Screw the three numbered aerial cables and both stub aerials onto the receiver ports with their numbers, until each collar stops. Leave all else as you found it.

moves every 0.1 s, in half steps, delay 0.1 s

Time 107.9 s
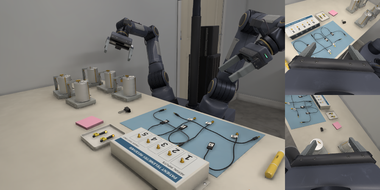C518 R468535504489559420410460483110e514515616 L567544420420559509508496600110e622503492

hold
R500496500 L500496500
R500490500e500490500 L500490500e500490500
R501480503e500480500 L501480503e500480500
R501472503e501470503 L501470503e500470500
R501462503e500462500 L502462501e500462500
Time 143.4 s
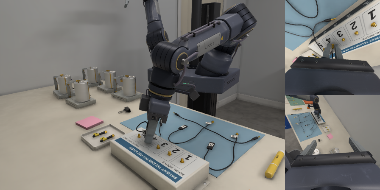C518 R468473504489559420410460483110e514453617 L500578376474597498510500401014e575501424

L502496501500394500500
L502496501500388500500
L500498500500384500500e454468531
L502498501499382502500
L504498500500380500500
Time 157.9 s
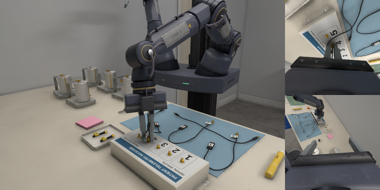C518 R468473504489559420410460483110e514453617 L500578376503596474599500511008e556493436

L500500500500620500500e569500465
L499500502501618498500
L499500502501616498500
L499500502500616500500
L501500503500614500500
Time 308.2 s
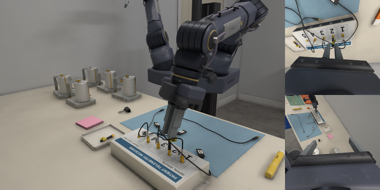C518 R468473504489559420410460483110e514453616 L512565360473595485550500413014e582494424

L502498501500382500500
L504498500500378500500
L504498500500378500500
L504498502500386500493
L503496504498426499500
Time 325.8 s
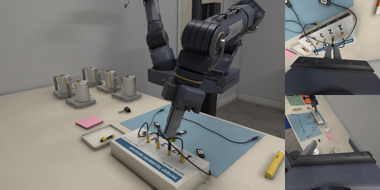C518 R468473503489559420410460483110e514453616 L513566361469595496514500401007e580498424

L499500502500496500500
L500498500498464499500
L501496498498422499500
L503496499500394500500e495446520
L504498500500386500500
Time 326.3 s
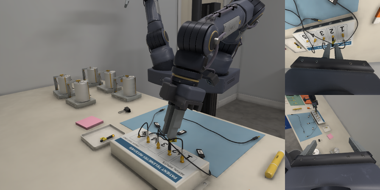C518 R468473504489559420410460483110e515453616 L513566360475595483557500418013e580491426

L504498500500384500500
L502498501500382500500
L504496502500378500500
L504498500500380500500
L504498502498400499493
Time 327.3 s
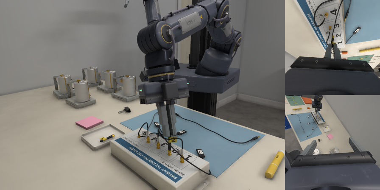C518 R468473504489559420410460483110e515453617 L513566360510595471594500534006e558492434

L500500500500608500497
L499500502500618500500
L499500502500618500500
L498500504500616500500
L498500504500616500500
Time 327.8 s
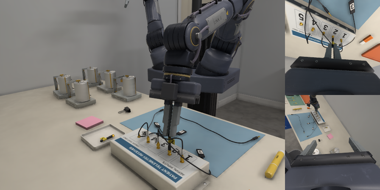C518 R468473504489559420410460483110e514453616 L513566360481595475581500441006e575486429

L498500504500616500500
L498500504500604500508
L500500504500564500500
L498500504500526500500
L499500502498502499500
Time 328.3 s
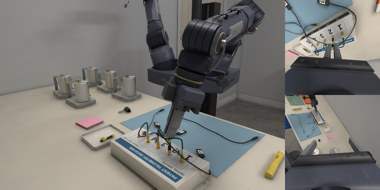C518 R468473503489559420410460483110e514453616 L513566361469595497512500401014e580498423

L502498501498480499500
L503496499500438500500
L503498499500402500500e500450518
L502496501500388500500
L504498502500386500500
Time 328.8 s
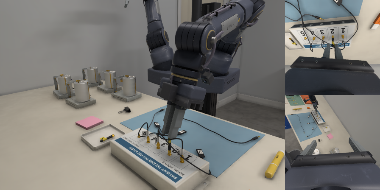C518 R468473504489559420410460483110e515453616 L513566360475595482558500419014e580492425

L503498499500384500500
L504498500500382500500
L504498500500378500500
L504498502500384500493
L501498503498426499500
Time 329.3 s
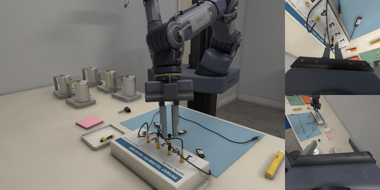C518 R468473504489559420410460483110e514453616 L514566360504595470599500513014e564488433

hold
hold
L502498501499500502497
hold
hold
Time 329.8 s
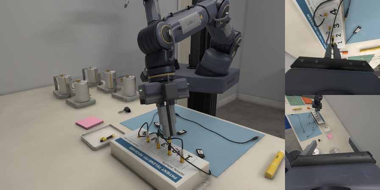C518 R468473504489559420410460483110e515453616 L513566360511595471594500535006e558492435

L500498500500550500500e537478489
L500498500500600500500
L499500502502622501500
L499500502500622500500
L498498504500620500500
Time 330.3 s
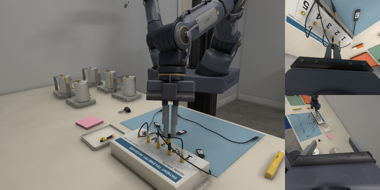C518 R468473504489559420410460483110e514453616 L513566360490595471594500467006e569486431

L498498504500616500500
L498498504500614500500
L498498504500612500508
L500498504497578501500
L500498504497538501500
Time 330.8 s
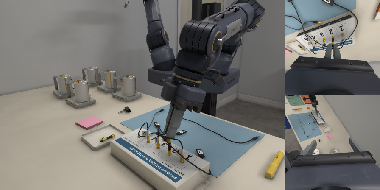C518 R468473503489559420410460483110e514453616 L513566360470595495521501402006e580496424

L499498502
L499498502500494500500
L500500500500456500500
L503498499500414500500
L503496499500392500500e489446522
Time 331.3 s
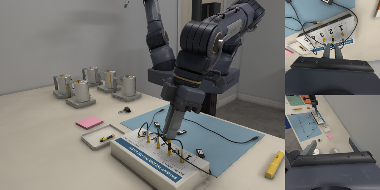C518 R468473503489559420410460483110e515453616 L512566360470595490533500406014e580497424

L504498500500386500500
L503500499500382500500
L504498500500382500500
L504496500500378500500
L504496502500380500492
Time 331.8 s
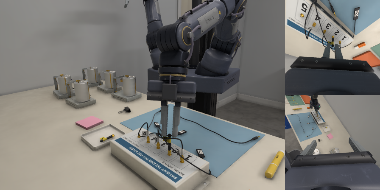C518 R468473504489559420410460483110e514453616 L513566360494595470598500482014e570486431

L503498504498406499500
L501498503498450499500
hold
L504500502500502500500
L502500501500536500500e529482492
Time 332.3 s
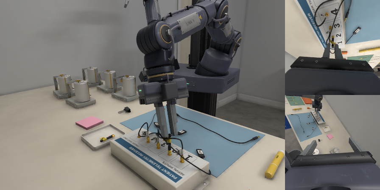C518 R468473504489559420410460483110e515453616 L513566360511595471593500536014e557493435

L500500500502582501500
L500500500502614501500
L499500502500620500500
L499500502500618500500
L498500504500616500500
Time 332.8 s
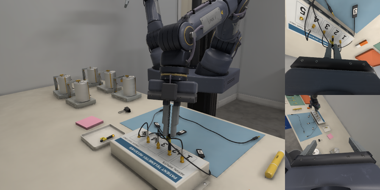C518 R468473504489559420410460483110e515453616 L513566360486595472589500454007e572486431

L498498504500614500500
L498498504500614500500
L498498504500594500507
L500498504499556502500
hold
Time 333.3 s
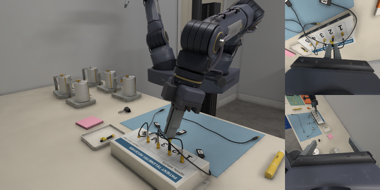C518 R468473503489559420410460483110e514453616 L513566360469595496515500401007e580497424

L499498502500500500500
L499498502500474500500
L501500498498430499500e511462510
L503498499498398499500
L502498501500388500500
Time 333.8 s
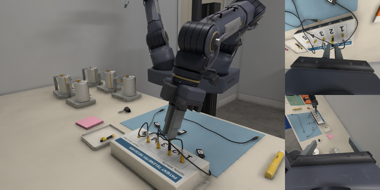C518 R468473504489559420410460483110e515453616 L513566360474595483553500415014e580492426

L504498500500384500500
L504498500500380500500
L504496500500380500500
L504496500500380500500
L504498502500394500493
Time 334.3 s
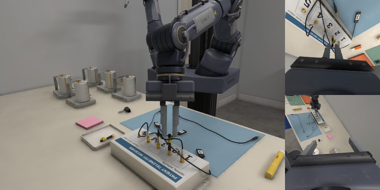C518 R468473504489559420410460483110e514453616 L513566360499595470600500496014e567487432

L503498504497432501500
L503500504498472499500
L502498501500498500500
L502500501500520500500
L500500500500564500500e546468489
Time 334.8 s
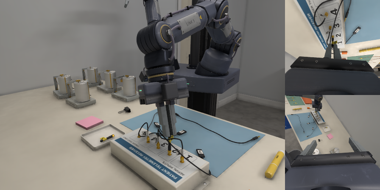C518 R468473504489559420410460483110e515453616 L513566360511595471594500535006e557493435

L500500500502602501497
L499502502502618501500
L498500504500620500500
L498500504500618500500
L498500504500616500500
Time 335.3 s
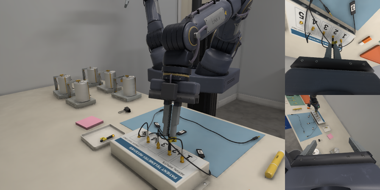C518 R468473504489559420410460483110e514453616 L513566360483595474583500444006e574486430

L498500504500616500500
L500500504500608500508
L500500504500568500500
L501500503500528500500
hold
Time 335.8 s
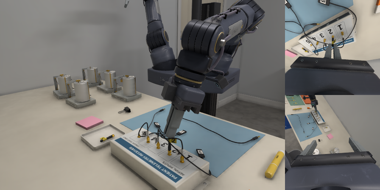C518 R468473503489559420410460483110e515453616 L513566361469595496514500401014e580498423

hold
hold
L500498500500452500500
L500498500500404500500e505448516
L502496501500384500500
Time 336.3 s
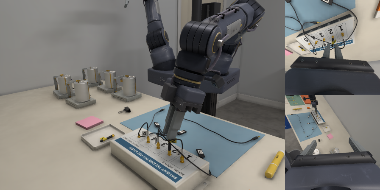C518 R468473503489559420410460483110e515453616 L513566360471595489536500407014e580496424

L504498500500386500500
L503498499500384500500
L504498500500380500500
L504496500500378500500
L504498502498380499492
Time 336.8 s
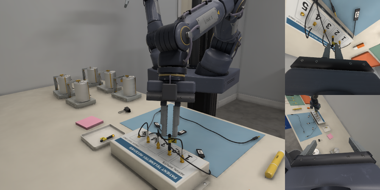C518 R468473504489559420410460483110e515453616 L513566360496595470599500487014e569486431

L501498503498418499500
L501498503500466500500
hold
hold
hold
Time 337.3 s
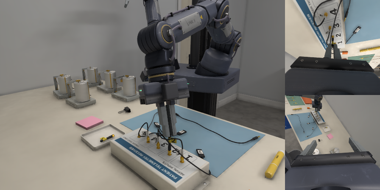C518 R468473504489559420410460483110e515453616 L514566360511595471594500534007e558493434

hold
L501500503
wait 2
L500500500500550500500e536476491
L500500500500598500500
L499500502499620502500
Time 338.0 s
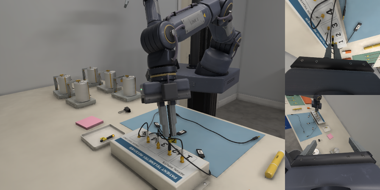C518 R468473504489559420410460483110e515453616 L513566360504595469599499512007e560490434

L498500504502622501500
L498500504500620500500
L498500504500618500500
L498500504500616500500
L498500504502614501500
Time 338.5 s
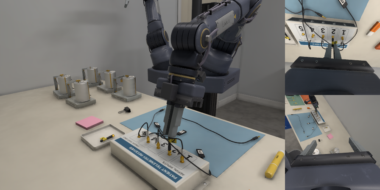C518 R468473504489559420410460483110e514453616 L513566360475595482556499417007e579489427

L500500504502578501500
L500500504502532501500
L501500503500506500500
hold
L501500503500500500515
hold
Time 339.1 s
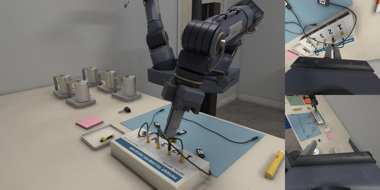C518 R468473504489559420410460483110e515453616 L513566361469595496514500401006e580498423

hold
hold
hold
hold
L502496501
L502488501
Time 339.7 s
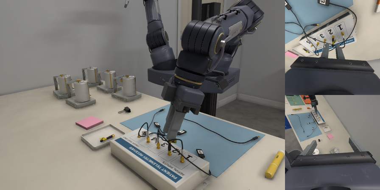C518 R468473504489559420410460483110e515453616 L513566361469595496514500401021e580498423

L504476502
L507456504
L511438505
L505432509500496500500e507474508
L496434513500492500500
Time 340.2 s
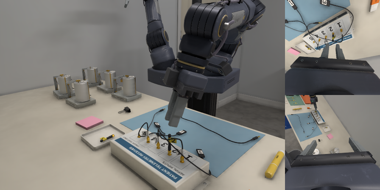C518 R468473504489559420410460483110e515453616 L514556361469595496514500401021e581494425

L472458529501480498500
L447478545501468498500
L423500558501458498500
L414510562501454498500
L410516565501452498500
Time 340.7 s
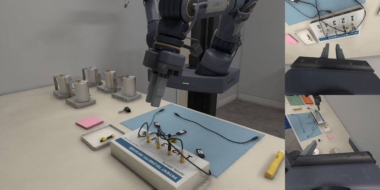C518 R468473504489559420410460483110e515453616 L501549371472595489540501408021e577485429

L408520569501452498500
L417534564498462499500
L425550561496474503500
L437566556495486506500
L440578553494494508500
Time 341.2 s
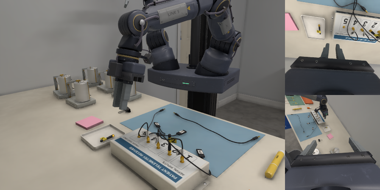C518 R468473504489559420410460483110e515453616 L479559388478595479568500427021e559484438

L450582547494498508500e465530507
L460578541494500508500
L476566526
L488556514496502503500
L496540505
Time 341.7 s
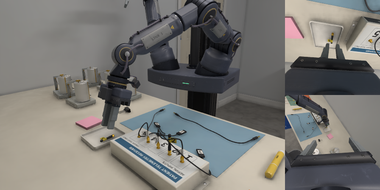C518 R468473504489559420410460483110e515453616 L468579398473593475569500428021e550491440

L499524502
L503510499
hold
hold
L502498501
